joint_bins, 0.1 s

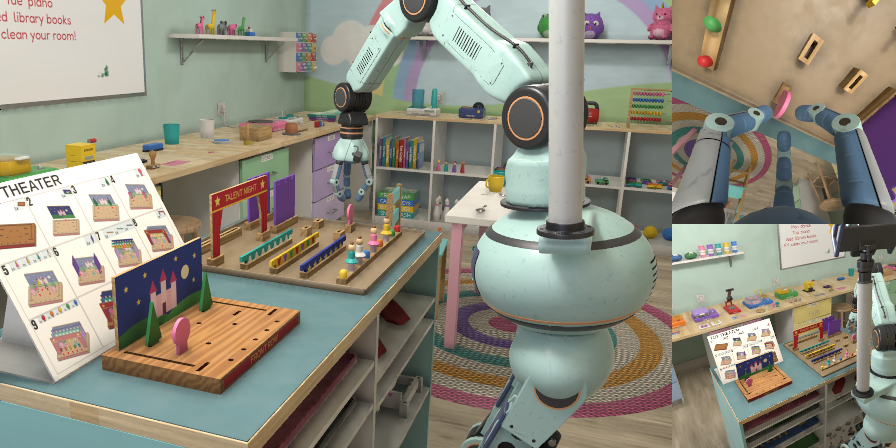R joints 31 44 89 4 43 -35, 476 -292 101, 0 0 -100, 100 1 0, 31, tips 0 -24 147, 20 12 146, -20 12 147. Torso joints 309. Base. Camera -120 1361 476, 35 -90 -25, -93 -36 2

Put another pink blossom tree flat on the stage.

128 130 127 128 127 128 52 128 130 128 126 127 129 130 127 128 128 128 128 128
